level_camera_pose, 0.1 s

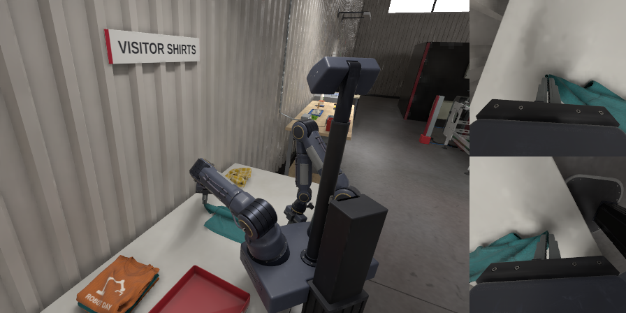R 313 844 1049, -21 98 1, 52 12 -85, 5. L -147 843 1283, -9 100 4, 99 8 6, 2. Base. Camera 889, 2 39 92, 100 -4 0
R578711512479598501552512415005 L463711571491600504599508506002 B500500500

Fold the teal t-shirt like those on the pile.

R579712515478598502552513415006 L465712573492600505600508506000
